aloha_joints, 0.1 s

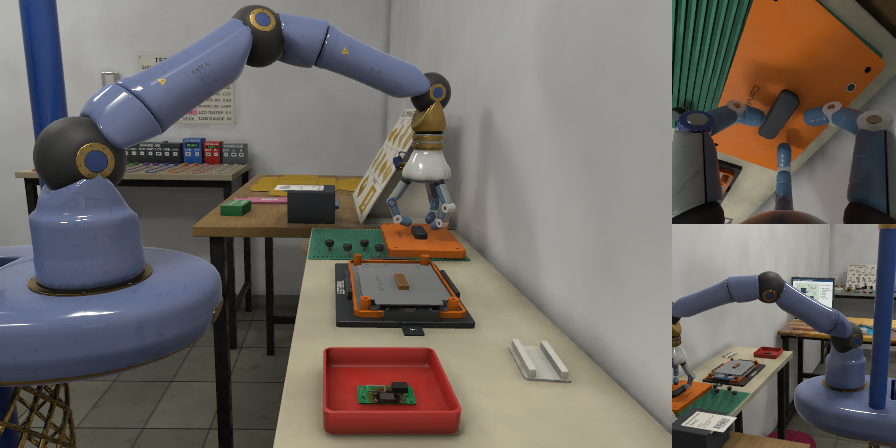R joints -45 51 -35 67 28 69 12, 582 258 837, 0 0 -100, 100 -2 0, 47, tips 0 -31 132, 27 16 133, -27 16 133. Torso joints 424. Base. Camera 398 -673 1047, 1 98 -22, 100 -1 1
[-0.777, 0.897, -0.603, 1.170, 0.492, 1.210, 0.201, 0.33, 0.000, -0.031, 0.132, 0.027, 0.016, 0.133, -0.027, 0.016, 0.133, 0.424, 0.000, 0.000, 0.000]

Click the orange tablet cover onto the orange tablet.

[-0.778, 0.893, -0.602, 1.177, 0.494, 1.202, 0.198, 0.33, 0.000, -0.032, 0.132, 0.028, 0.016, 0.132, -0.028, 0.016, 0.133, 0.424, 0.000, 0.000, 0.000]
